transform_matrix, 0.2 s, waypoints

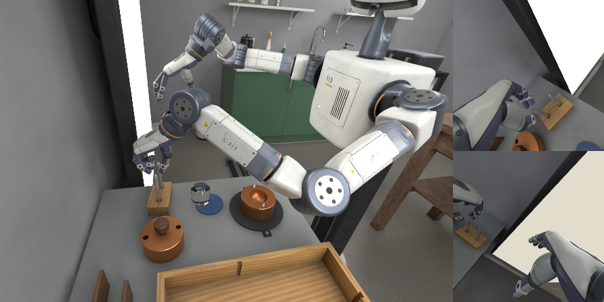R 636 -104 272, 0 0 -100, 100 0 0, 96, tips 15 -12 123, 21 106 124, 4 106 125, -13 107 122, -28 104 102. L 708 112 153, 0 0 -100, -94 34 0, 18, tips 15 -30 125, 23 -63 125, 6 -63 125, -10 -40 66, -21 -39 59. Camera 655 618 529, -22 -81 -54, -97 22 7
right matrix: -0.001 1.000 0.000 0.636 1.000 0.001 0.000 -0.104 0.000 0.000 -1.000 0.272; gripper: 0.096; thumb: 0.015 -0.012 0.123; index: 0.021 0.106 0.124; middle: 0.004 0.106 0.125; ring: -0.013 0.107 0.122; little: -0.028 0.104 0.102
left matrix: -0.344 -0.939 0.000 0.708 -0.939 0.344 -0.003 0.112 0.003 -0.001 -1.000 0.153; gripper: 0.018; thumb: 0.015 -0.030 0.125; index: 0.023 -0.063 0.125; middle: 0.006 -0.063 0.125; ring: -0.010 -0.040 0.066; little: -0.021 -0.039 0.059

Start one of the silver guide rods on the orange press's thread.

right matrix: -0.001 1.000 -0.001 0.636 1.000 0.001 0.000 -0.104 0.000 -0.001 -1.000 0.272
left matrix: -0.336 -0.942 -0.008 0.708 -0.942 0.336 0.000 0.113 0.003 0.008 -1.000 0.148; thumb: 0.015 -0.030 0.124
